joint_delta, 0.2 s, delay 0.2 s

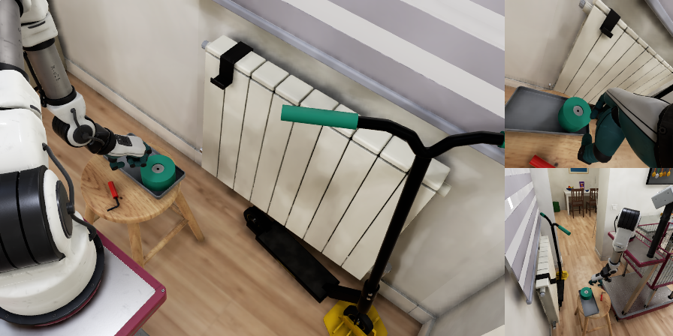R joints -54 68 -7 124 58 -33 22, 624 135 578, -4 0 -100, 90 -43 -3, 18, tips 17 23 107, 17 70 108, 6 44 74, -10 40 66. Camera 211 -449 1537, 53 28 -80, 60 -79 12

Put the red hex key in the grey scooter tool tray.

R462567534467547472531501t500500500i500500500m500500500r500501500
